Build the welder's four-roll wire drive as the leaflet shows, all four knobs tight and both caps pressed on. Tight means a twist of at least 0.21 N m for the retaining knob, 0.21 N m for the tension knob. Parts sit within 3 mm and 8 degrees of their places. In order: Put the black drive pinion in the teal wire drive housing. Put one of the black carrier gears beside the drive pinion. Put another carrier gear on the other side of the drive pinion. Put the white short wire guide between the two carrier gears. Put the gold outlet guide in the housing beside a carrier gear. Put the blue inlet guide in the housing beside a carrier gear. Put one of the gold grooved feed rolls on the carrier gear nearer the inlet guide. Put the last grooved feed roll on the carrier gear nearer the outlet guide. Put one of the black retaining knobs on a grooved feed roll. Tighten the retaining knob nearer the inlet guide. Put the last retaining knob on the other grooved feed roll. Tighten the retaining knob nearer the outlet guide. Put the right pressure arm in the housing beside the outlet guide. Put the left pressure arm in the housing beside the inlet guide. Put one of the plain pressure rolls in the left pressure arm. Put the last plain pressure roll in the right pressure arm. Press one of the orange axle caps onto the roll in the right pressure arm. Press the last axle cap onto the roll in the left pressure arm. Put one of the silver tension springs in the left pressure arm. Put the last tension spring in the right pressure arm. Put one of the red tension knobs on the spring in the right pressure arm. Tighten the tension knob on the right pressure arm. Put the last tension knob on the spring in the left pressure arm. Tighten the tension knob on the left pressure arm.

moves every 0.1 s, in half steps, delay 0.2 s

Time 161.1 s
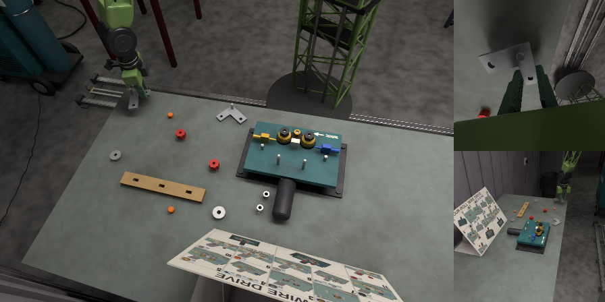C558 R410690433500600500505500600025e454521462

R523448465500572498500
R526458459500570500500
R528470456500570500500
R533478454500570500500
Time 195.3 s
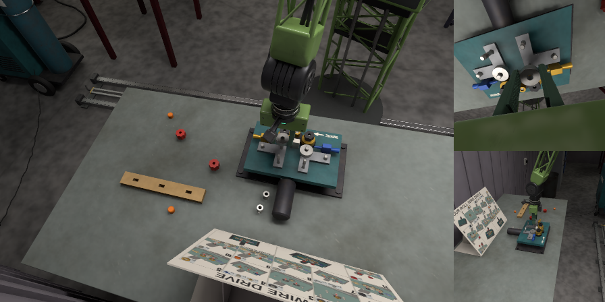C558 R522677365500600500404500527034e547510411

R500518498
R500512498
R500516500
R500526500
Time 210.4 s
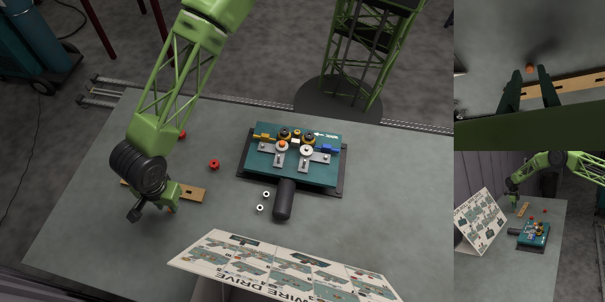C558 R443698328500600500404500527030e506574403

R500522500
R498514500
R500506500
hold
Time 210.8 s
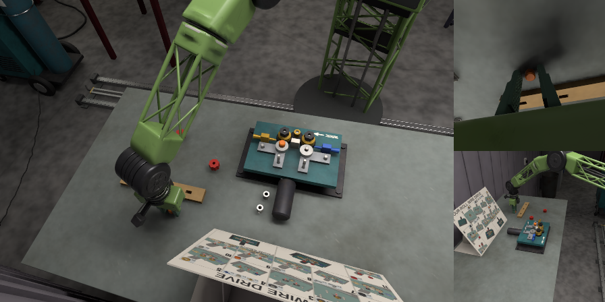C558 R443703328500600500404500527030e506578402

hold
hold
R500500500500500500478
hold
hold
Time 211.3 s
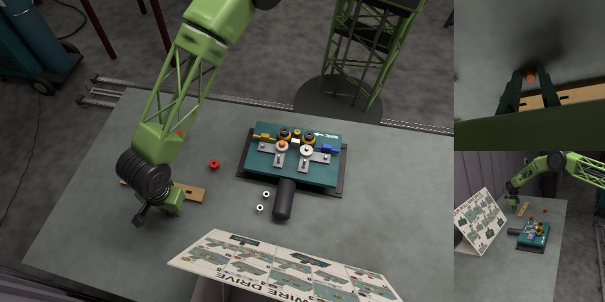C558 R443703328500600500404500527030e506578402

hold
hold
hold
hold
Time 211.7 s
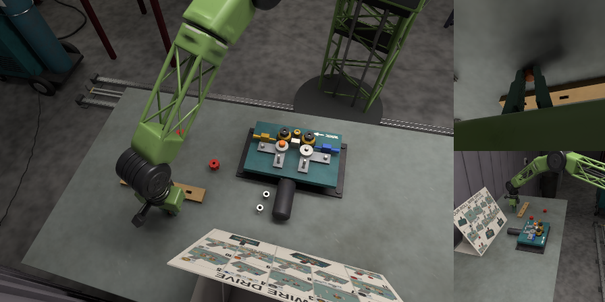C558 R443703328500600500404500527017e506578402

hold
R500474500
R504442503
R515408506
R527394510
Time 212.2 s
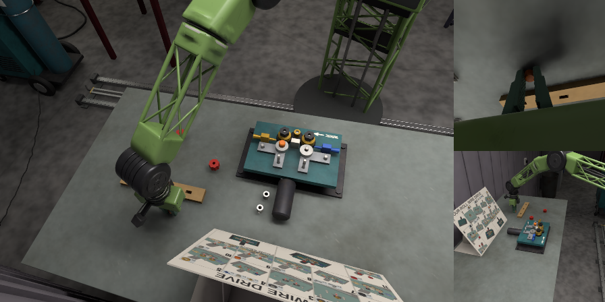C558 R443699328500600500404500527016e507573403

R550396517
R571412526
R592440533
R608468537
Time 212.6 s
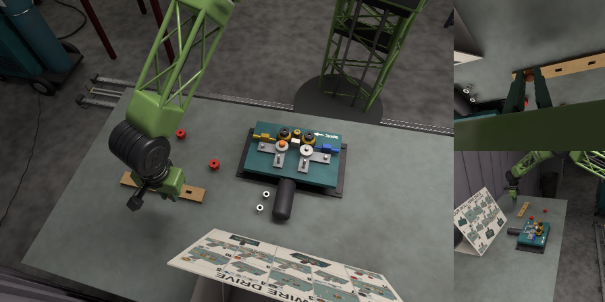C558 R451677331500600499404500527016e515548407

R616486538
R615496540
R615500540
R617500541
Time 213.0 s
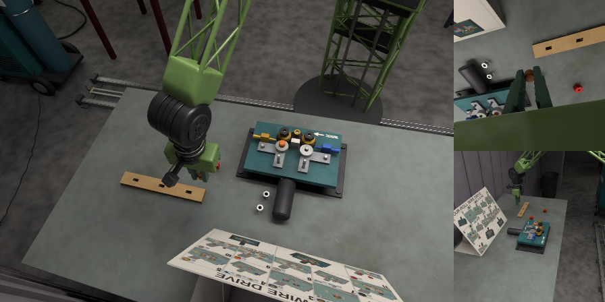C558 R475671339499600499404500527016e528528409

R617500541
R615500540
R615502540
R615502540
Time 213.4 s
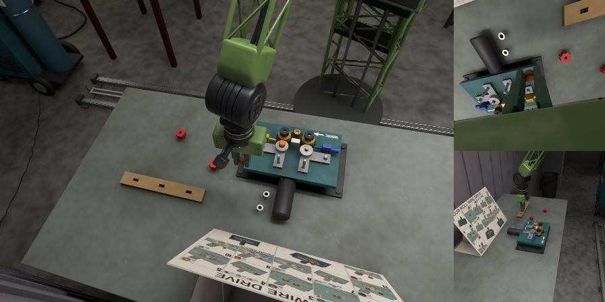C558 R501671348500600499404500527016e541516410

R610504540
R600510534
R583518528
R562524521
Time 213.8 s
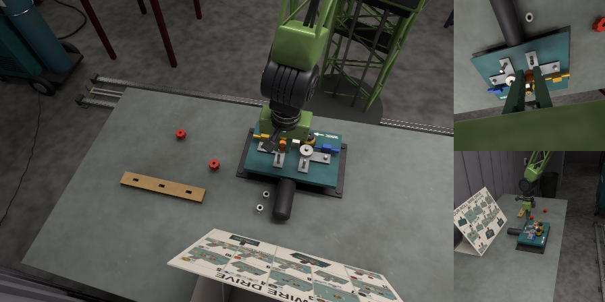C558 R526671357500600499404500527016e554508409

R537524513
R515522506
R506514501
hold
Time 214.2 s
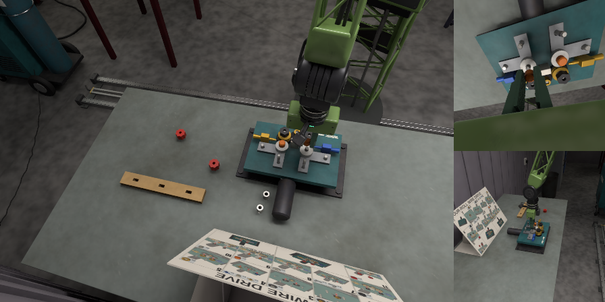C558 R538676361500600500404500527016e558509406

R500500500500498500500
hold
hold
R500510500
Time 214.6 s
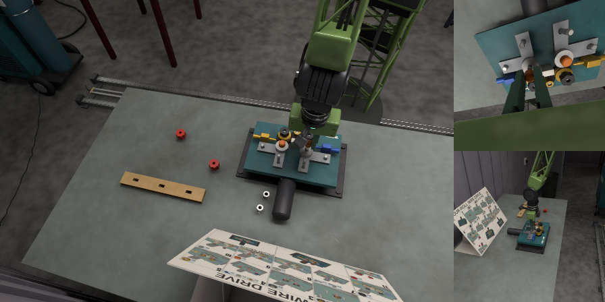C558 R538678361500600500404500526016e558510406

R498520502
R498520500
R500512500
R502510500
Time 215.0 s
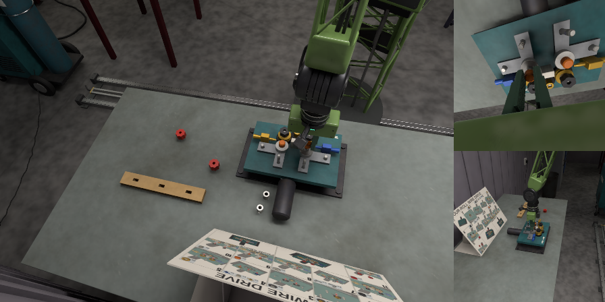C558 R538680361500600500404500526016e557512404

R500514500
R500518500
R500514500
R500516500
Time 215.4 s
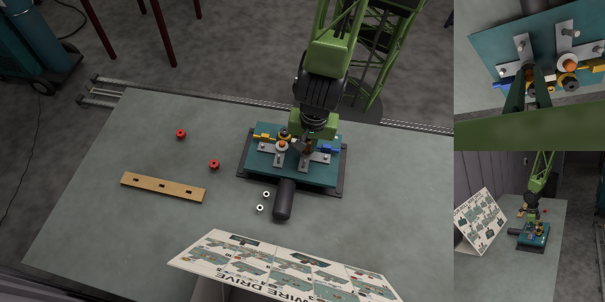C558 R538683361500600500404500526016e557514403

R500518500
R500520500
R500518500
R500508500
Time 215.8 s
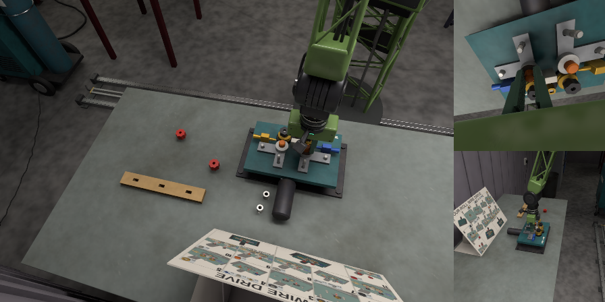C558 R538683361500600500404500526016e557514402

R500498502
R500494502
R500490500
hold
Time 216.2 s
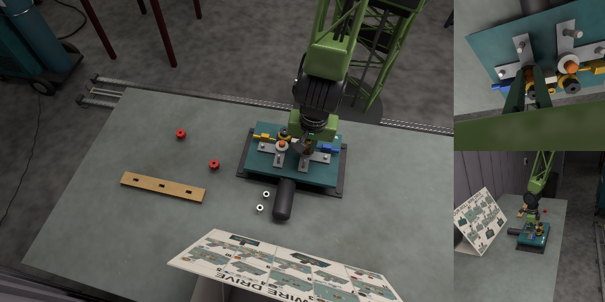C558 R538683361500600500404500526016e557514403

hold
hold
R500504500
R500508500
R500506500
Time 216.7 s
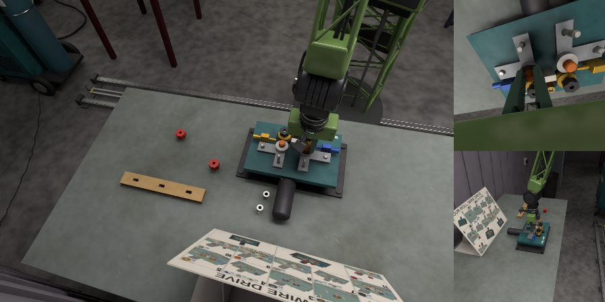C558 R538682361500600500404500526016e557513403

hold
R500502500
hold
R500502500500500500510
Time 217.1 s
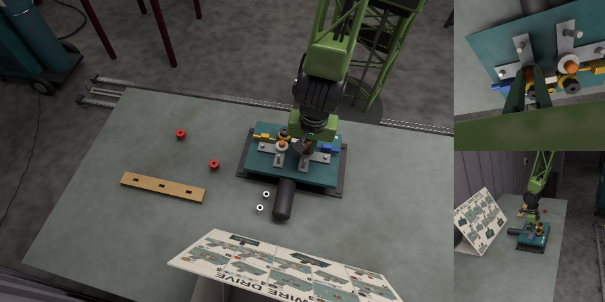C558 R538683361500600500404500526016e557514403

R500500500500500500507
hold
hold
hold
hold
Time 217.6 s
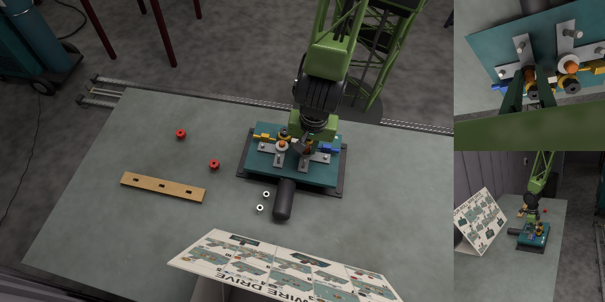C558 R538683361500600500404500526024e557514403

hold
R500498500
R500496500
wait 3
R500488500500500500507
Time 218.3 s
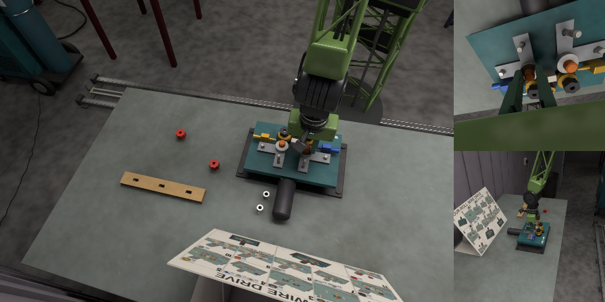C558 R538683361500600500404500526024e557513403

R496474497500496500500
R478460481500480500500
R457456464500460500500
R444468452500442500500
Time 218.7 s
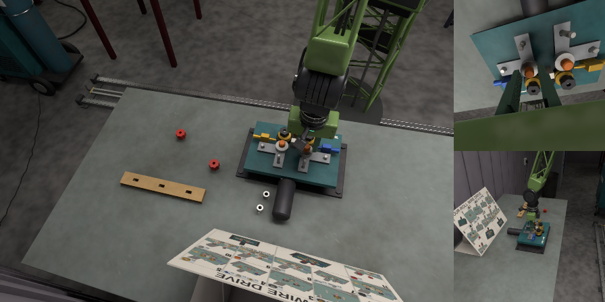C558 R536677359500600500402500520031e557510405

R437484447500432500500
R437500445500430500500
R442508450500428500500
R446518452500428500500
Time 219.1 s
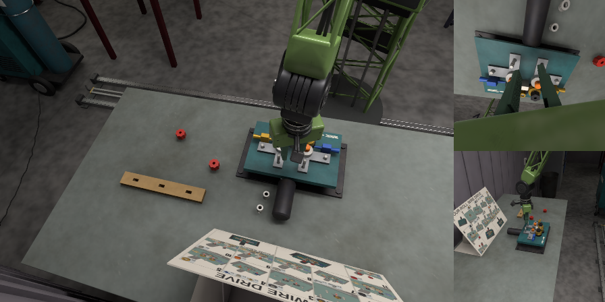C558 R523673348500600500404500471031e552514405

R450534457498430500500
R459550464498436500500
R471558476500442502500
R484560486500454502500
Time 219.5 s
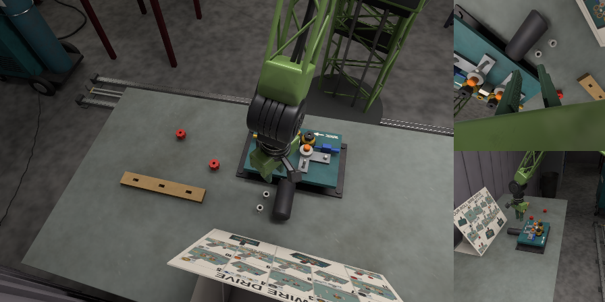C558 R512680339501600500433501426031e545525400

R493554491498468500500
R497538495498480500500
R498526500500490500500
R500512500500496500500
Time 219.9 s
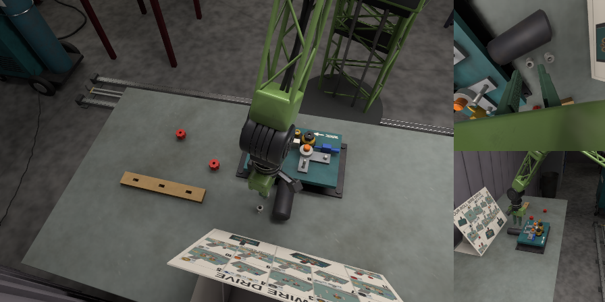C558 R509691336501600500455501411031e542535396

hold
hold
hold
R500514500
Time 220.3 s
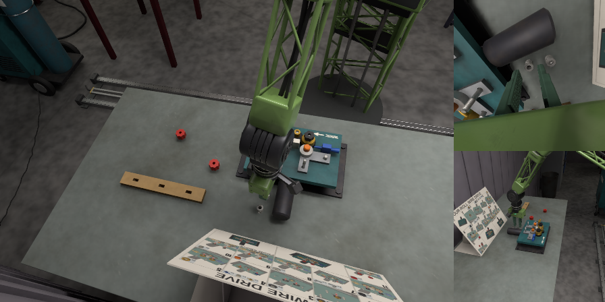C558 R509693336501600500457501410031e541536395

R502528502500500502500
R502538500
R502536500
R500528500
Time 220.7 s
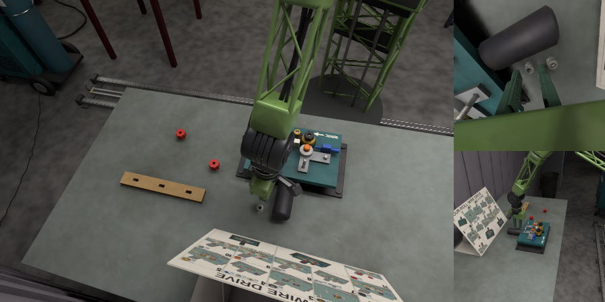C558 R510698336500600500457500410031e541540394

R500518500
R500508500
hold
hold
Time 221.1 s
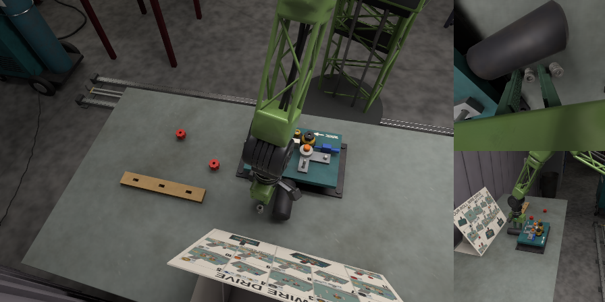C558 R510703336500600500457500410031e540543392

R500500500500500500477
hold
hold
hold
hold
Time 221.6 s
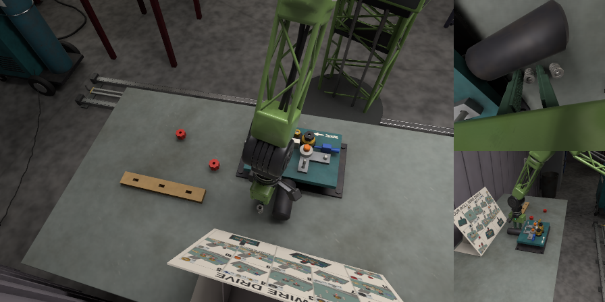C558 R510703336500600500457500410017e540543392

hold
hold
hold
R500476502
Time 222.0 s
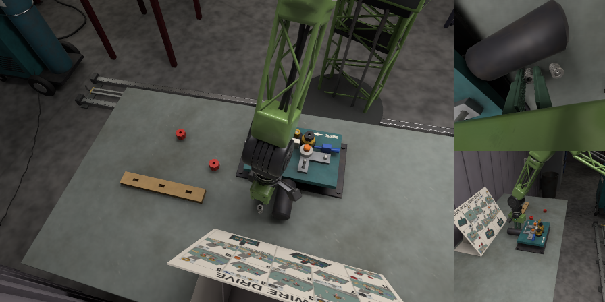C558 R510703336500600500457500410016e540543392

R502448502
R509418505
R517404508
R534402517
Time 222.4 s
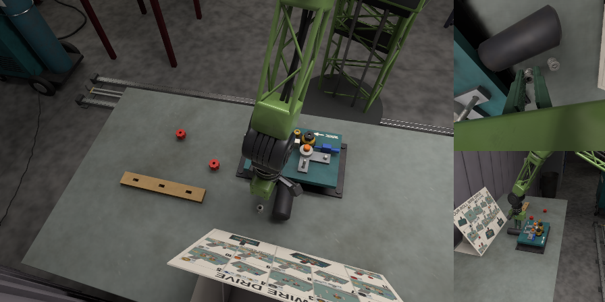C558 R510692337500600500457500410016e542535396

R553416528500498498500
R568448536
R573478541
R568496536
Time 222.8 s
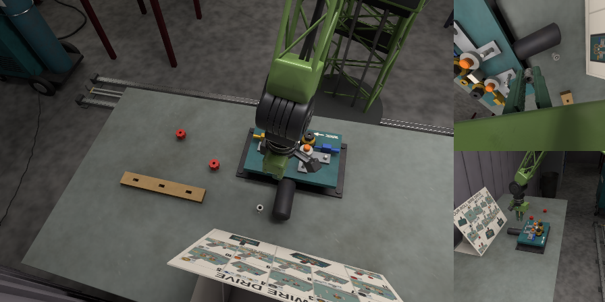C558 R521675343500600500458500409016e551517403

R555498528
R537500521
R522500513
R511500506
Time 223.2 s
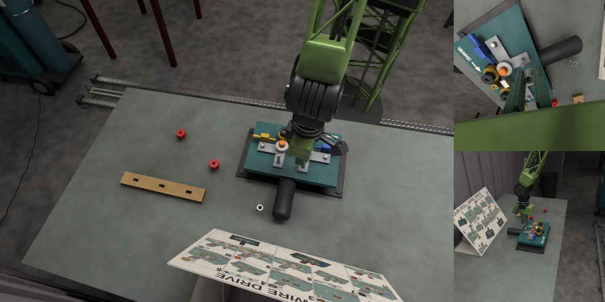C558 R533674349500600500458500409016e558512404

hold
hold
hold
R500510500
R500520500
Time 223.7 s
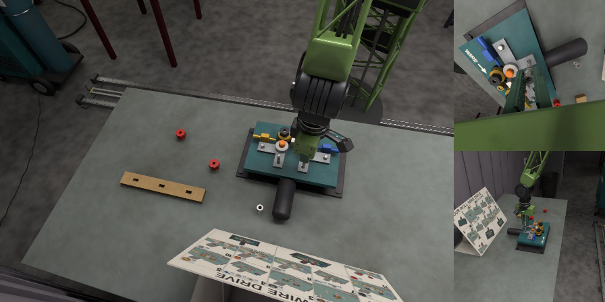C558 R535674350500600500458500409016e559511404

R500518500
R500512500
R500516500
R500526500
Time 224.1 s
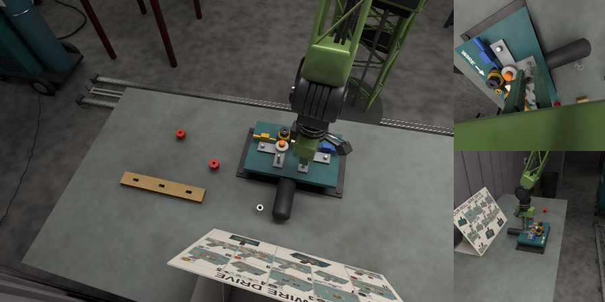C558 R535677350500600500458500409016e558514402

R500532500
R500534500
R500528500
R500518500
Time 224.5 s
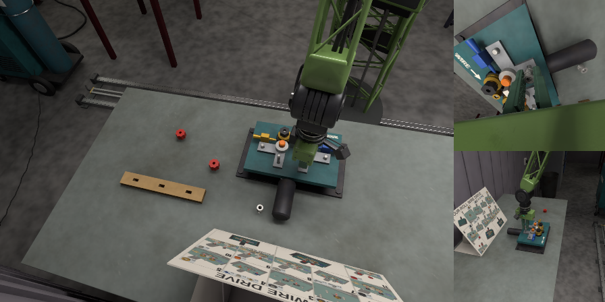C558 R535683350500600500458500409016e557519399

R500508500
hold
hold
hold
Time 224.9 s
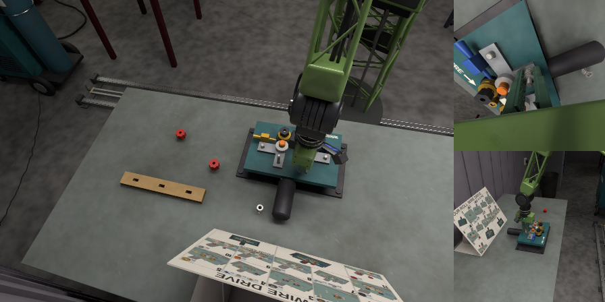C558 R535686350500600500458500409016e556520398

R500502500500500500514
hold
hold
hold
hold
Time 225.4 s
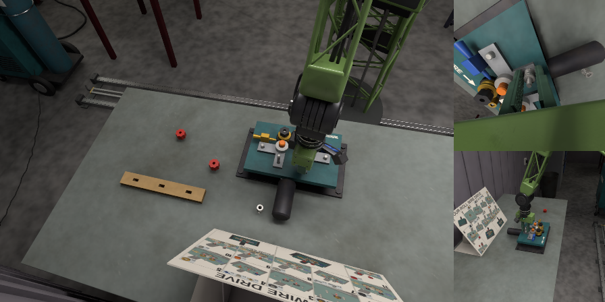C558 R535687350500600500458500409030e556521398

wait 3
R500482500
R498460498
R484434488500504502500
R462424470500508500500
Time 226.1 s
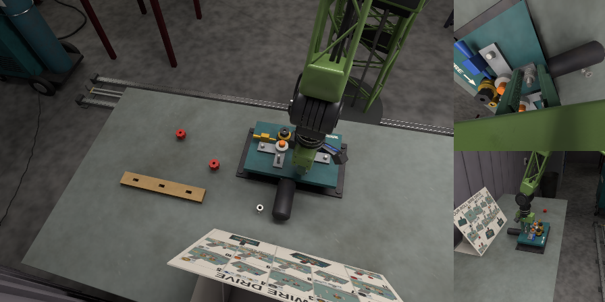C558 R535684350500600500458500409030e557517400

R438440451500512500500
R418468436500516500500
R409504429500518500500
R413530431500518500500
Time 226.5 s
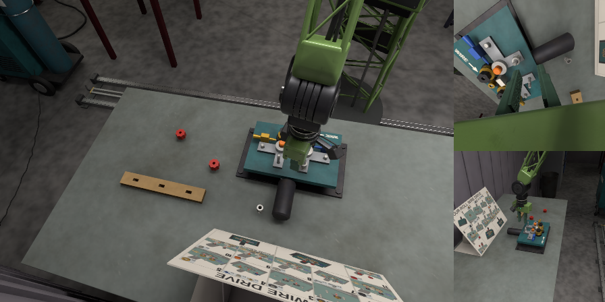C558 R525670342500600500451500413030e553515403

R431560446500516500500
R453580463500514502500
R475580478498510502500
R490568488498506500500
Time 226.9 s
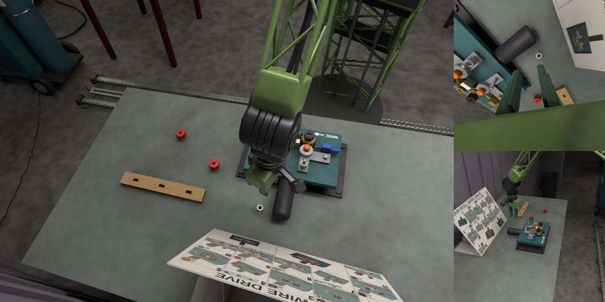C558 R507679329500600501440501420030e543533396

R496550497498504500500
R498534500
R500514500500502502500
R500504500
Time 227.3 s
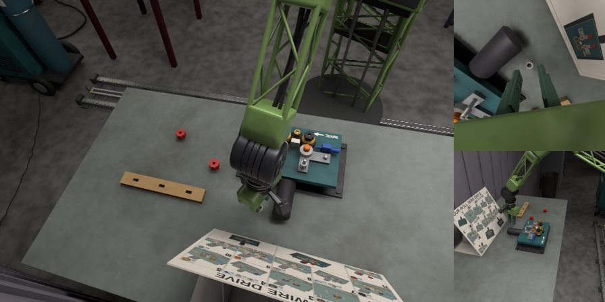C558 R505692326501600500437500423030e541542393

hold
hold
R500514502
R500528502
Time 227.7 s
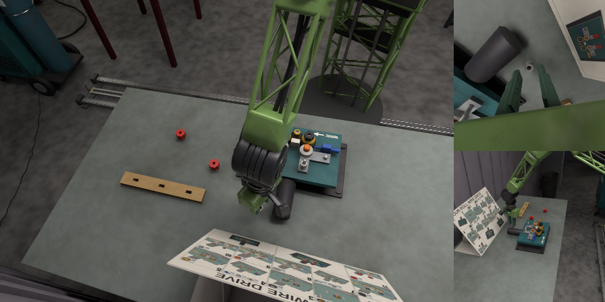C558 R505693326500600500436500423030e541542393

R500536502
R500534500
R500526500
R500518500
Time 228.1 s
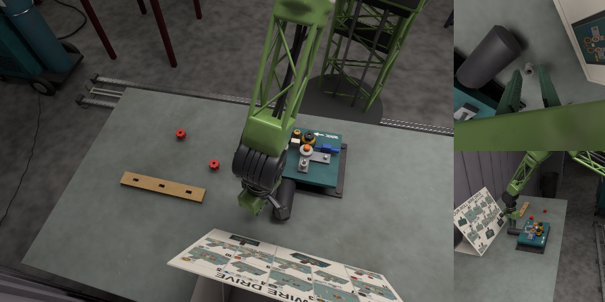C558 R505699327500600500436500423030e540547391

R500510500
hold
hold
hold
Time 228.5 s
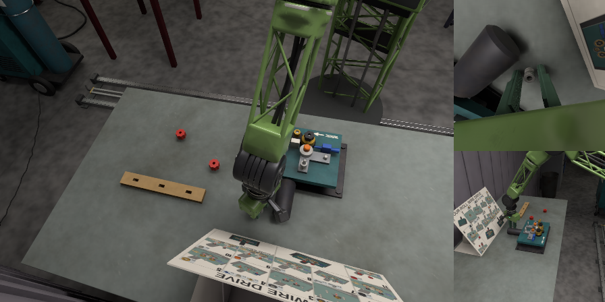C558 R505703327500600500436500423030e539549390

R500500500500500500478
hold
hold
hold
hold
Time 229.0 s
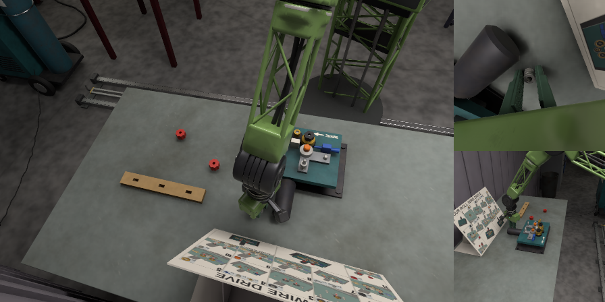C558 R505703327500600500436500423017e539549390

hold
hold
hold
R502474502
R501444504
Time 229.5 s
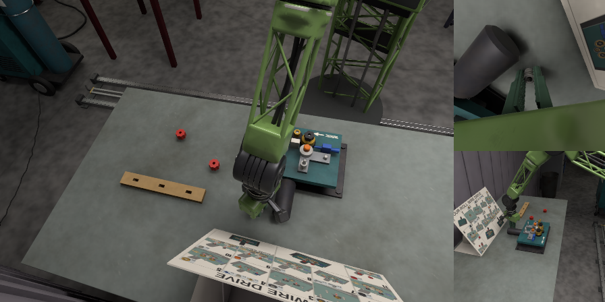C558 R505703327500600500436500423017e539549390

R505416511500504498500
R510402518500506498500
R521402539500506500500
R530416561500506500500
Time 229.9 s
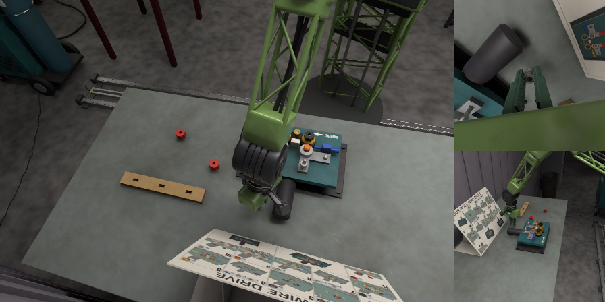C558 R505689328500600500435500424017e542535396

R536450576502506500500
R539482580502504498500
R536496572502502498500
R528498558502502500500
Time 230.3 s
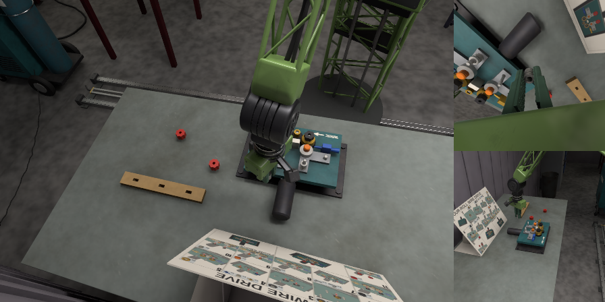C558 R512674342500600499431499427017e547518405

R520500541500502500500
R513502526
R506500513
R502500502
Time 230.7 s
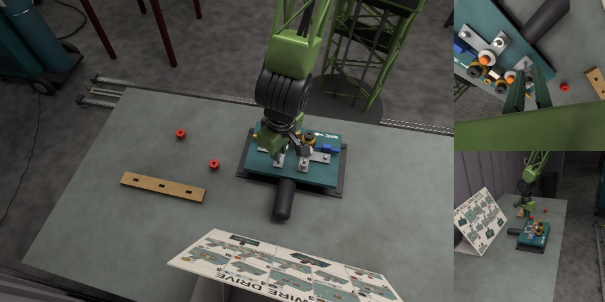C558 R518674354500600499430499428017e548512408

hold
hold
R500510500
R500520500
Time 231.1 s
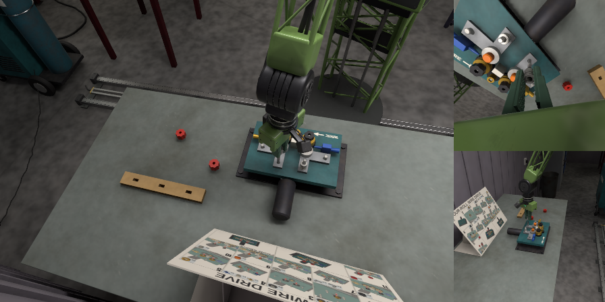C558 R519674355500600500430500428017e548512408

R498520498
R498514500
R500516502
R500526500
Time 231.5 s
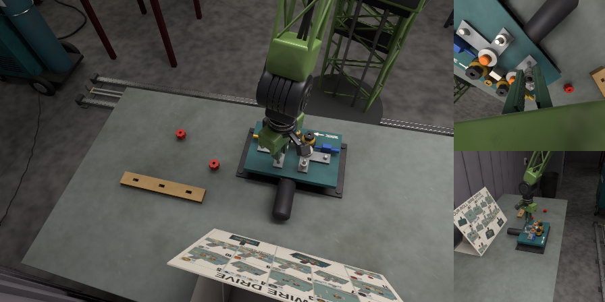C558 R518677355500600500430500428017e547515407

R500532500
R500532500
R500526500
R500520500
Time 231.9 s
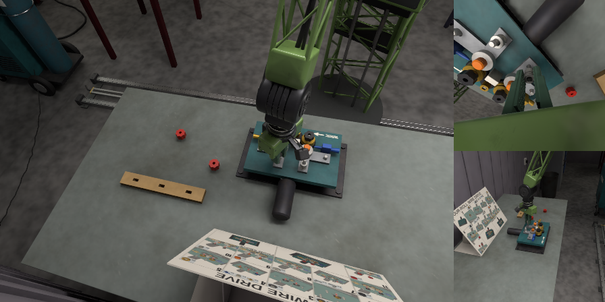C558 R518683355500600500430500428017e546520404

R500510500
hold
hold
R500500500500500500510
